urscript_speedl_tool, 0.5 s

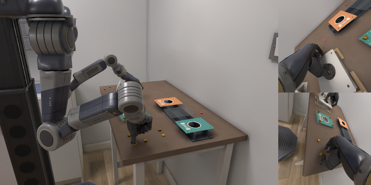R -15 393 584, 1 100 0, 20 -1 98, 10, tips 17 29 107, 18 64 108, 6 44 74, -10 40 66, -22 39 60. L -38 387 1020, 1 100 0, -97 1 -26, 20, tips 17 -22 107, 17 -70 108, 6 -45 62, -10 -42 56, -22 -42 51. Base. Camera 416, 0 34 94, 100 1 0

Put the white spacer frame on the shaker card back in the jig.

speedl(in_tool([0.000, 0.001, 0.000, 0.00, 0.00, 0.00]), a=5) # right
rq_move(230) # right
set_thumb([0.000, 0.000, 0.000]) # right
set_index([0.000, 0.000, 0.000]) # right
set_middle([0.000, 0.000, 0.000]) # right
set_ring([0.000, 0.000, 0.000]) # right
set_little([0.000, 0.000, 0.000]) # right
speedl(in_tool([-0.001, 0.002, 0.013, 0.00, 0.00, -0.04]), a=5) # left
rq_move(242) # left
set_thumb([0.000, 0.000, 0.000]) # left
set_index([0.000, 0.000, 0.000]) # left
set_middle([0.000, 0.000, 0.000]) # left
set_ring([0.000, -0.003, -0.001]) # left
set_little([0.000, 0.000, 0.000]) # left
set_base([0.000, 0.000, 0.000])
